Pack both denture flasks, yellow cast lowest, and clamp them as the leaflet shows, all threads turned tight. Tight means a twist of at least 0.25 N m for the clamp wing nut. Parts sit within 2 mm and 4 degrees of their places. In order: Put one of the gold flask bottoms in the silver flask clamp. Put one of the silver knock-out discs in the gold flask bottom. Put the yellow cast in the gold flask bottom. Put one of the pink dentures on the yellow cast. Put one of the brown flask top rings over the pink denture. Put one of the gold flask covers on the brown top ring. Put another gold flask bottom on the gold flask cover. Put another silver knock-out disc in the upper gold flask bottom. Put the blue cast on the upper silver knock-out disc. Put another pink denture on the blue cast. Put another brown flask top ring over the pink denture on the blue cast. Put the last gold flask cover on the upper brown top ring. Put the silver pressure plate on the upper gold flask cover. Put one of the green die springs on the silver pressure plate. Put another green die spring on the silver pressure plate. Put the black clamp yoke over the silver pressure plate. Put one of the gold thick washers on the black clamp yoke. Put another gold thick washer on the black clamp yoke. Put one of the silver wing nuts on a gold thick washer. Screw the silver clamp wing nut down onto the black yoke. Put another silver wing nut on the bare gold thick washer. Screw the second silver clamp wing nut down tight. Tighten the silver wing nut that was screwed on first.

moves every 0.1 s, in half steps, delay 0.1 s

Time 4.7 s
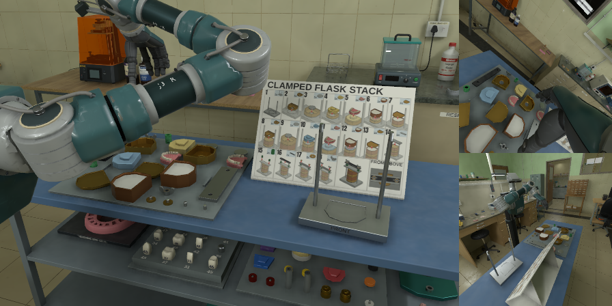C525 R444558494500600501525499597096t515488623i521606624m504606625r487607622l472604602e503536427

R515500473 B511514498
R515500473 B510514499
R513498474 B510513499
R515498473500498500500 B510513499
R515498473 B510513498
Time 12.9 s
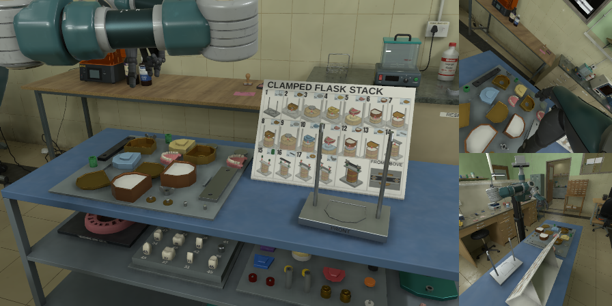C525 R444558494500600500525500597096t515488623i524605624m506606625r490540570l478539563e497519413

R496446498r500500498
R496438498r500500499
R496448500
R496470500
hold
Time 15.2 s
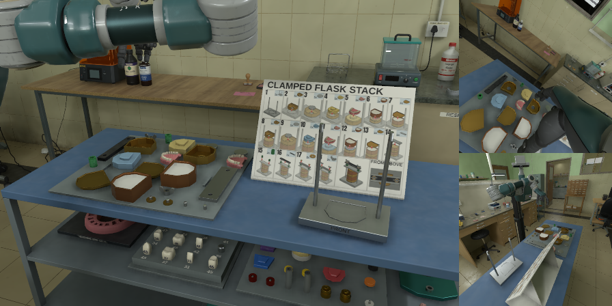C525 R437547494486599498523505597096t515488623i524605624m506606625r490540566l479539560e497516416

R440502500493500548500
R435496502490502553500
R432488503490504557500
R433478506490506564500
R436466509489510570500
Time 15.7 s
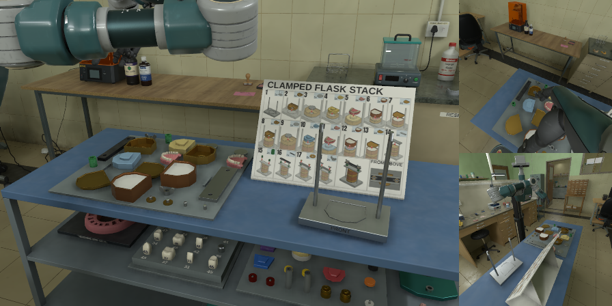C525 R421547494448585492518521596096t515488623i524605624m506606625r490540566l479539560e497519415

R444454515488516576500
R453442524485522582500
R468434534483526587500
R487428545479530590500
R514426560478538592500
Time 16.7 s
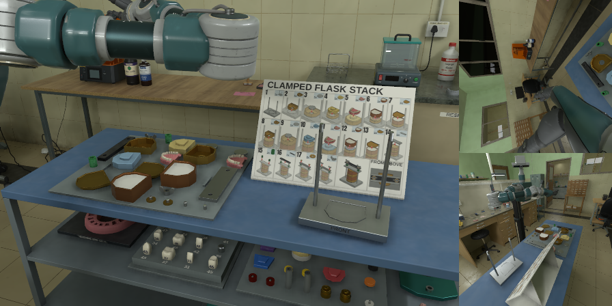C525 R420514519416458533499564577096t515488623i524605624m506606625r490540566l479539560e497527411

R629458573489558583500
R626452560495558580500
R623450550501556578500
R620456537504554575500
R619474526502554574500
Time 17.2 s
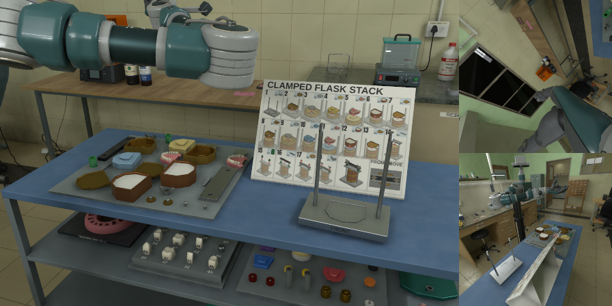C525 R455501538487424564488565575096t515488623i524605624m506606625r490540566l479539560e496531416

R613492514500554575500
R603510503498552574500
R590526492494552573500
R575542483491552571500
R560554476490550568500
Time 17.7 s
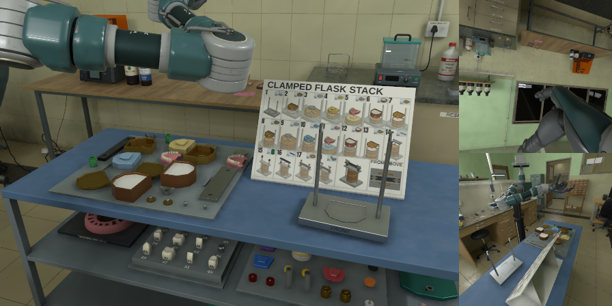C525 R487502541560441554484557580096t515488623i524605624m506606625r490540566l479539560e495535427

R545564471485548568500e484518548
R533578467479548572500
R520590472474542578500
R507590486473532580500
R494580499474520578500
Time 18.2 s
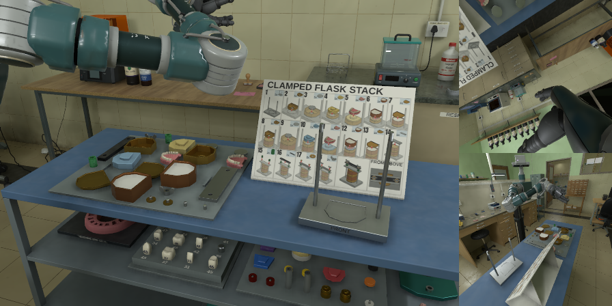C525 R501523533597499525481560578096t515488623i524605624m506606625r490540566l479539560e491539439

R483570507478510574500e486504533
R473558509482504571500e490500526
R465548508483502567500e491498524
R459538507485500564500e488502525
R455526505489500561500e489502523
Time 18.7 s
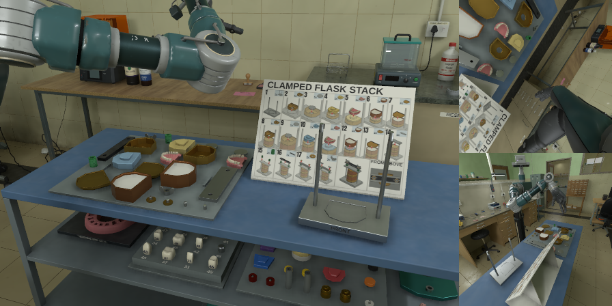C525 R497543534579561510451552569096t515488623i524605624m506606625r490540566l479539560e488540447

R452518504489498559500e491500518
R453510502489498555500
R454502503491496551500
R457498502494496546500
R460494501494496541500e491502514
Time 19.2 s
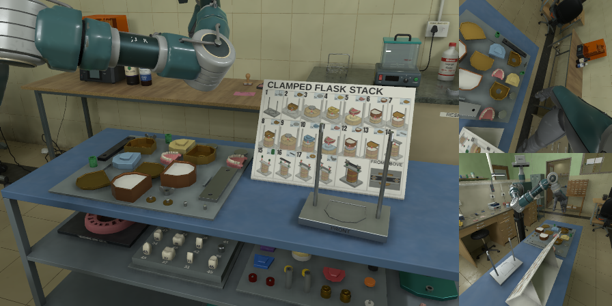C525 R485549535540592504429528564096t515488623i524605624m506606625r490540566l479539560e485540453

R465492499495496538500e495498511
R470488499496496531500e496496509
R474488499496496527500
R479488499498496523500
R483490499499498517500
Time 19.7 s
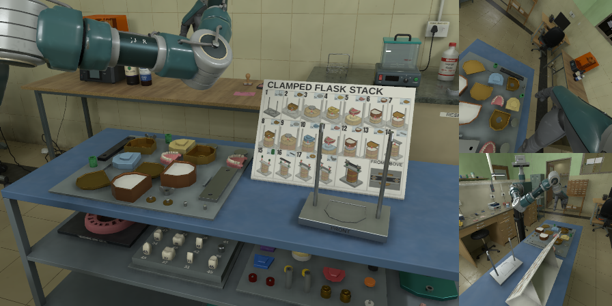C525 R476548536510600501421507560096t515488623i524605624m506606625r490540566l479539560e483540456

R486494498499498511500
R490496497499498506500
hold
hold
R496526498t500503501i500498501m500497500
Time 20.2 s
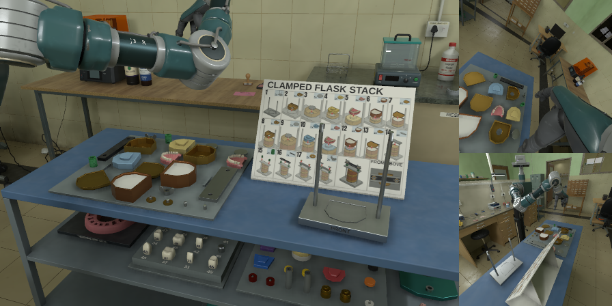C525 R473546535500600500419500559096t515488623i524605624m506606625r490540566l479539560e483541457

R496554498t500504501i500496501m500498500l500500499
R499580497t500510503i500493502m500495501r500501498l500501498
R499584497t500503501i500498501m500498500r500501500l500501500
R499590497t500498500i500502500m500499500l500500501
R496588498r500500501
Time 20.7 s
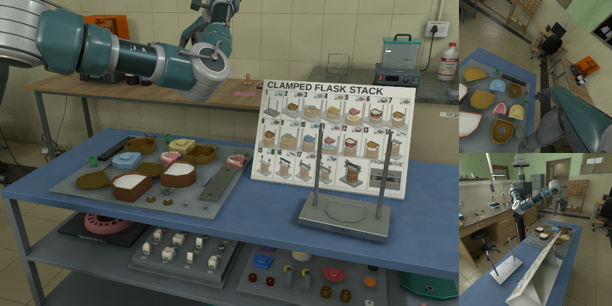C525 R473560536500600500419500559091t515495625i524600626m506602626r490540565l479539559e482548453

R498588499
R496588498
R498588499
R496588498502500501500
R498588499
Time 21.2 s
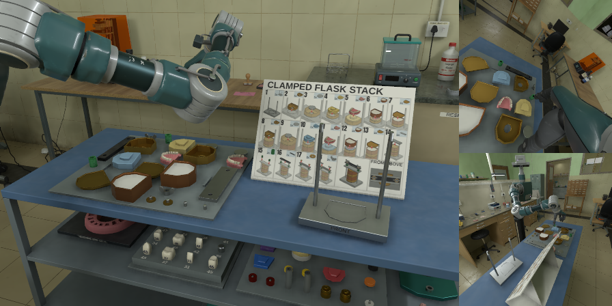C525 R474583536500600500419500559096t515490624i524601626m506603625r490540566l479539560e480557448

R496588498e489526490
R498588499
R497588496
R497588496
R496586498
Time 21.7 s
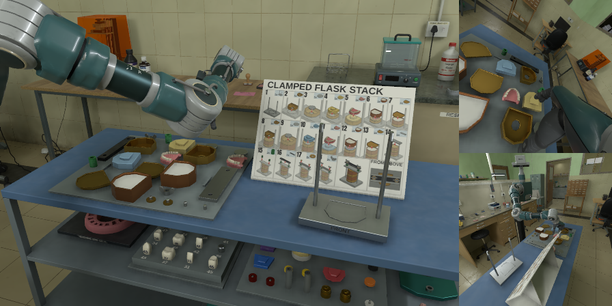C525 R474605536499600500419499559096t515490624i524601626m506603625r490540566l479539560e477565446

R498576499
R498562499
R498534499
R496512498
R496498498
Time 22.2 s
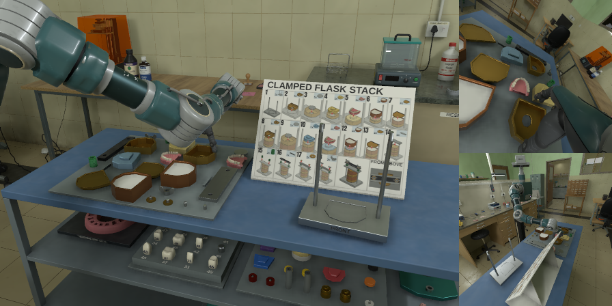C525 R474623536499600500419499559096t515490624i524601626m506603625r490540566l479539560e473570447

hold
hold
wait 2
R498496499
hold
hold
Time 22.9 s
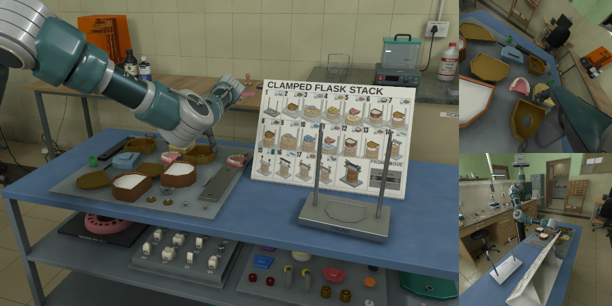C525 R474622536500600501419499559096t515490624i524601626m506603625r490540566l479539560e473570447

hold
R500510500501498498500
R502522501
R501528503501498498500
R498526499
R496516498
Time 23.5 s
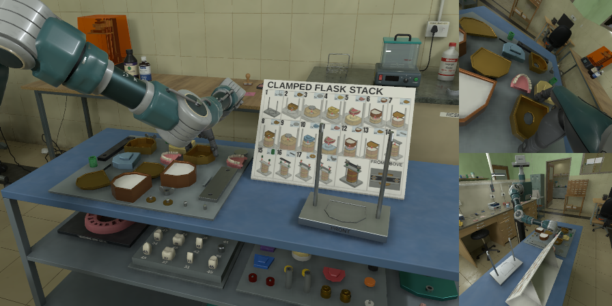C525 R475627537500600501418500558096t515490624i524601626m506603625r490540566l479539560e472570448

R497506496
hold
hold
R497498501t500508501i500498500m500495500
Ri500498500
R496498500i500500499
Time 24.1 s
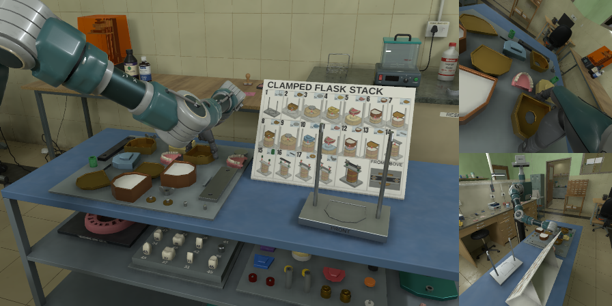C525 R475628537500600501418500558091t515494624i524599626m506601625r490540566l479539560e471570449

Rt500504500i500506498m500502500
Rt500512501i499500500m500494500r500500499l500500499
Rt501527501i499492502m500487500r500500497l501500497
Rt501537499i499484503m500479499
Rr500500497
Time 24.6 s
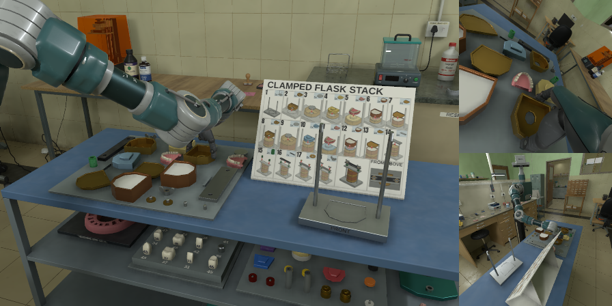C525 R475628537500600501418500558083t515500625i523598627m506599625r490540564l479539558e471570449

Rt501536497i499484502m500479498r500500497l501500497
hold
Rt502537497m500480499r500500497
Ri500486502r499500497l500500498
hold
Rt501537497r500501497l500500498
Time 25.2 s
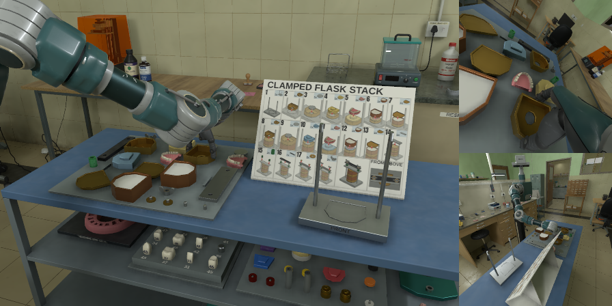C525 R475628537501600501418500558082t516500625i523596627m506598625r491540560l480539554e471570449

hold
hold
R496476498r499501499l500501499
R499448497
R509418491500504500500
R522402477499512502500r500501499l500501499
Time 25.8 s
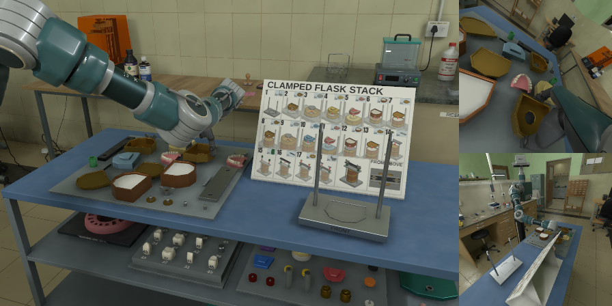C525 R475625537501600501418500558082t516501625i524596627m507598626r490541557l479540552e472570448

R545408457499522502500
R562424441499530502500e547472429
R570436432498534499500
R570436432500536500500
R570434432500536500500
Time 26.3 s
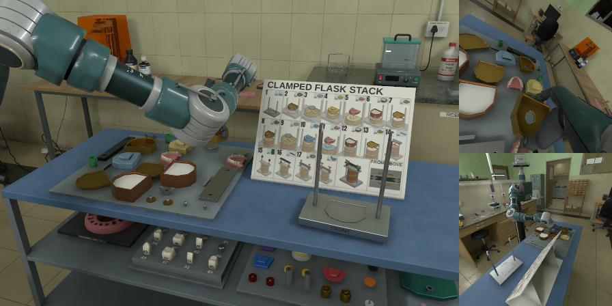C525 R486605526500600500431500572082t516501625i524596627m507598626r490542556l478541551e482564433

R570436432500536500500
R570436432500536500500
R570436432500536500500
R571436430498536499500
R571436430498534499500
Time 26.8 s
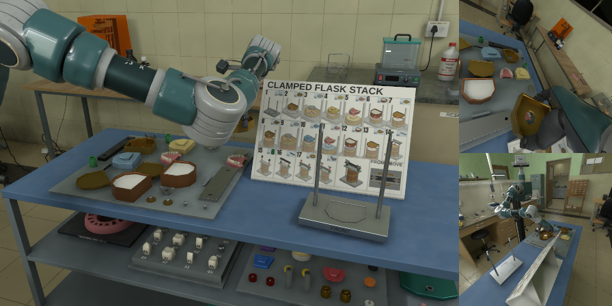C525 R505590509500600500457500590082t516501625i524596627m507598626r490542556l478541551e490554413

R569436429500534500500
R571436430500536500500
R569436429500536500500
R569436431498536499500e498468457
R569442429499536497500e490508469
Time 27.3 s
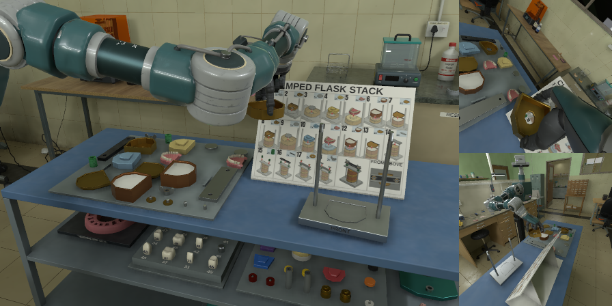C525 R523575492499600500486500599082t516501625i524596627m507598626r490542556l478541551e493537395

R573450426500538500500e488528479
R575464421500538500500e489524481
R578476420498540499500e490518484
R576488419498540499500
R577494422498540499500
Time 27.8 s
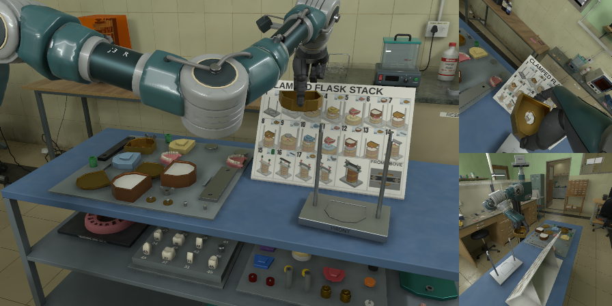C525 R542565474500600500519500598082t516501625i524596627m507598626r490542556l478541551e490541389

R577498422498540499500
R576502423498540499500
R567524430499534497500
R552550443499528497500
R528578465499516497500
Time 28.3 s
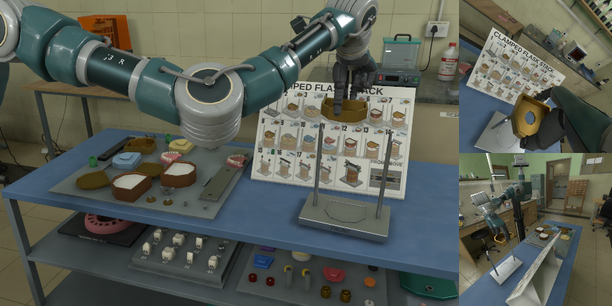C525 R562566455500600500550500587082t516501625i524596627m507598626r490542556l478541551e489544387

R507592486e487534496
R495602496e483538499
R494602499501500498500e485538504
R494602499t502536498m498479499r500501500l500501500e484540510
R494600499e484540515
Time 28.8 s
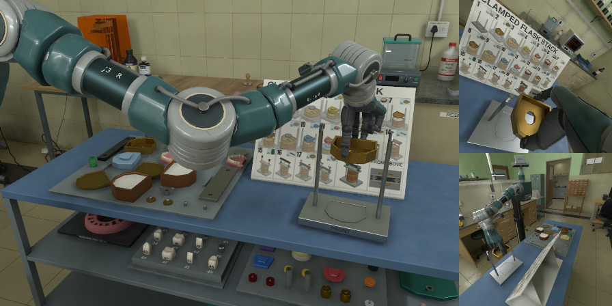C525 R566589451500600500556500583082t516501625i524596627m507598626r490542556l478541551e485553386

R495598497502500496500e485538517
R494596499e488536521
R494584499
R494564499
R496532498
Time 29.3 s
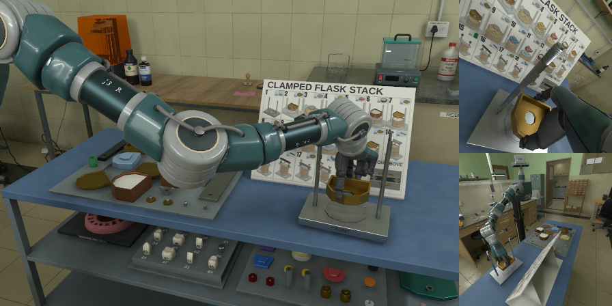C525 R566615451501600501556499583082t517501625i524596627m505598626r490543556l478542551e481563390

Rt500536497m500480499
R496494498
hold
hold
R496504498500498500500
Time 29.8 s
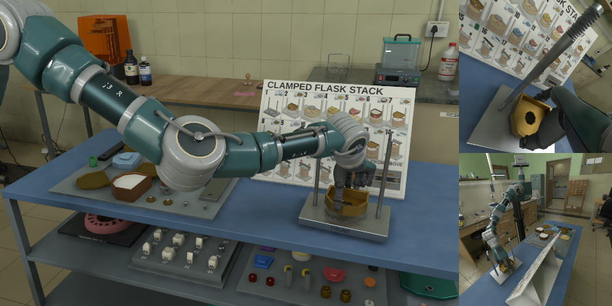C525 R566620451502600501556498583082t517501625i524597627m505598626r490543556l478542551e481565391

R496512498
R496514498499498502500t499536497
R496508498
R496504498
R496504498
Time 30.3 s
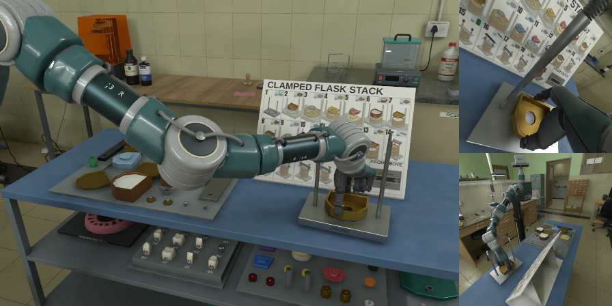C525 R566623451501600500555499583082t516501625i524597627m505599626r490543556l478542551e481565393

hold
hold
R496502500t499527499i500489501m501484499
Rt500509501i500496501m500495500
Rt500499500i500501500m500501500
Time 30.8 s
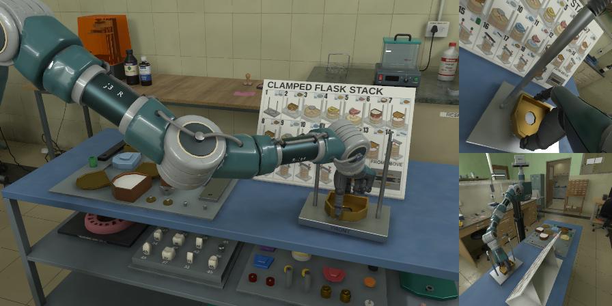C525 R567624451501600501555499583082t516500625i524596627m506598626r490543556l478542551e481566394

Ri500502499m500502500
Rt500499500m500502500
Rt500499501i500501500m500502501
Rt500496500i500502499m500504500r500499501l500499501
Rt500493498i500506498m500504500r500500503l500500503
Rt500493498i500508497m501503499r500499504l501498505
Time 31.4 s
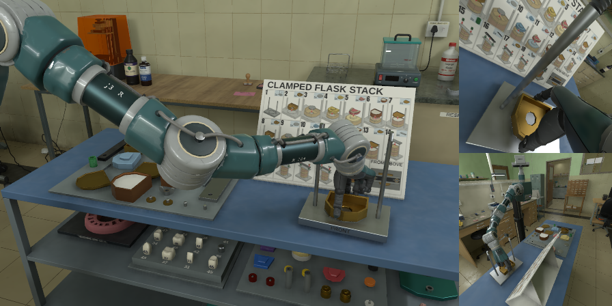C525 R566624451501600501555499583091t515494625i523598627m505603626r490542557l478541552e481566394

Rt500495499i500510497r500497504l500499503
Ri501510497r500498506l501498505
Ri501505498
Rl501499503
Ri500498501r500500502l500500502
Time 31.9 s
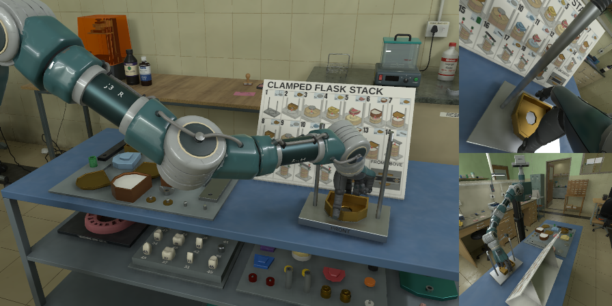C525 R566624451501600501555499583096t515488623i524607624m506605625r490540564l479539558e481566394

R496494498i500498501
R496482498
R496468498
R498456499500500500500
R498454499
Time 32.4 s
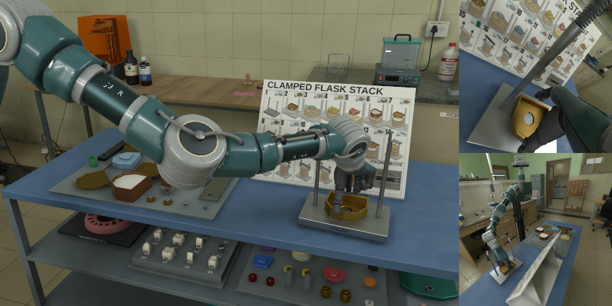C525 R566621451501600501555499583096t515488623i524605625m506605625r490540566l478539560e481565393

R496466498
hold
R496496498
hold
hold
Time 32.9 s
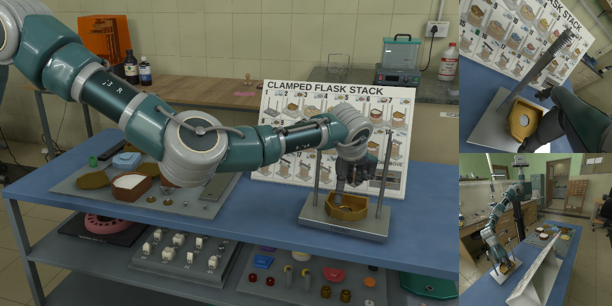C525 R566615451501600500555499583096t515488623i524605625m506605625r490540566l478539560e482563391

R496496498
hold
Re505504503
Re507510499
Re508516497
Re508520497
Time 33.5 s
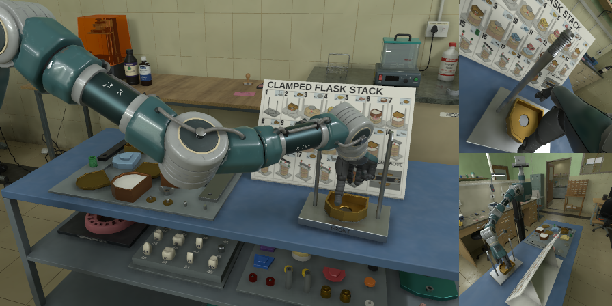C525 R566615451500600500555499583096t515488623i524605625m506605625r490540566l478539560e482564390

R496496498e508522497
R496496498e508524497
Re510524498
Re510524498
Re509524500
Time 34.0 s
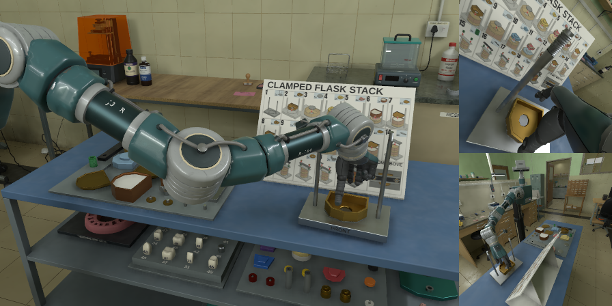C525 R567615451501600500555499583096t515488623i524605625m506605625r490540566l478539560e483569388

Re509524500
R498496499e510524503
Re510524503
Re510524503
R496500498e509524500
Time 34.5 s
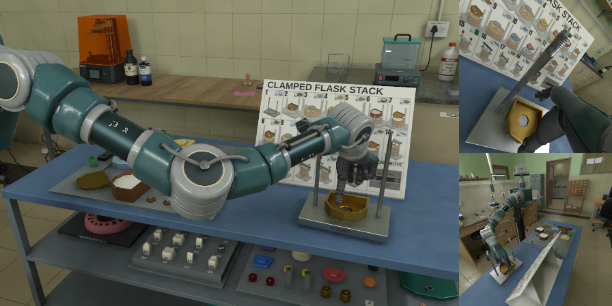C525 R567615451501600501555499583096t515488623i524605625m506605625r490540566l478539560e485576387

Re508520502
Re507514503
Re505508504
hold
hold
